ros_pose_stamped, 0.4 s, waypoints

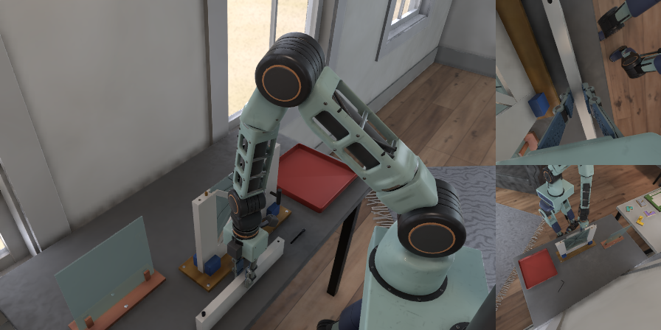R 385 -45 56, 1 -1 -100, -93 36 -1, 21. Base. Camera 191 581 934, 23 -76 -61, -95 -31 2
pose: {position: {x: 0.3849, y: -0.0445, z: 0.0555}, orientation: {x: -0.565, y: 0.825, z: -0.005, w: 0.000}}
gripper: {position: 0.0212}
base: {forward: 0.0000, left: 0.0000, turn_left: 0.000}

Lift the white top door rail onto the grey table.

pose: {position: {x: 0.3849, y: -0.0445, z: 0.0556}, orientation: {x: -0.565, y: 0.825, z: -0.005, w: 0.000}}
gripper: {position: 0.0364}
